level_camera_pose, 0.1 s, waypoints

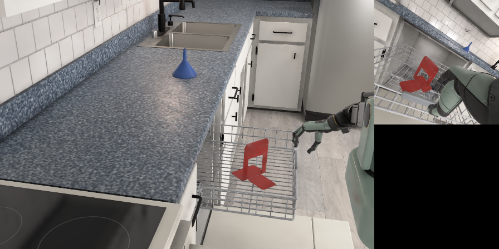R 460 774 1466, -30 95 5, -87 -30 39, 40, tips 15 19 125, 21 74 126, 4 74 125, -12 75 122. Camera 1518, 0 42 91, 100 0 0
R615693616470595505413470539040t500500500i500500500m500500500r500500500

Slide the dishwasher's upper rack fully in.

R625705615465593507410464524041
